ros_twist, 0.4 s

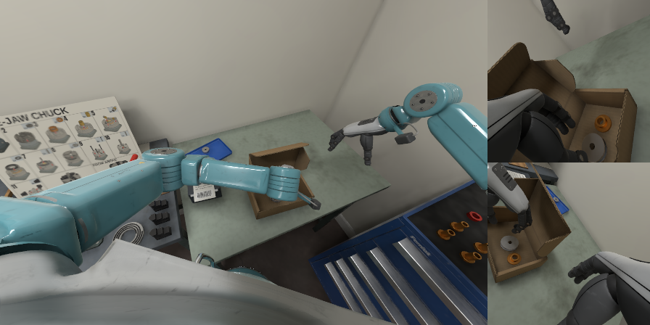R 542 -229 214, -12 -18 -98, 56 80 -21, 96, tips 15 -10 124, 21 104 125, 4 103 125. L 425 -45 114, 1 0 -100, -100 8 -1, 37, tips 15 -21 124, 21 -72 126, 4 -72 125. Base. Head 14 52. Camera 122 18 615, 60 15 -79, 24 -97 0

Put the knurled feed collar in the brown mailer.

right_twist: {linear: {x: 0.000, y: 0.000, z: 0.000}, angular: {x: 0.00, y: 0.00, z: 0.00}}
right_gripper: {position: 0.096}
right_thumb: {thumb_x: 0.000, thumb_y: 0.000, thumb_z: 0.000}
right_index: {index_x: 0.000, index_y: 0.000, index_z: 0.000}
right_middle: {middle_x: 0.000, middle_y: 0.000, middle_z: 0.000}
left_twist: {linear: {x: -0.160, y: 0.178, z: 0.003}, angular: {x: 0.00, y: -0.01, z: -0.61}}
left_gripper: {position: 0.038}
left_thumb: {thumb_x: 0.000, thumb_y: 0.000, thumb_z: 0.000}
left_index: {index_x: 0.000, index_y: 0.000, index_z: 0.000}
left_middle: {middle_x: 0.000, middle_y: -0.006, middle_z: 0.000}
cmd_vel: {linear: {x: 0.000, y: 0.000}, angular: {z: 0.000}}
head: {pan: 0.00, tilt: 0.00}
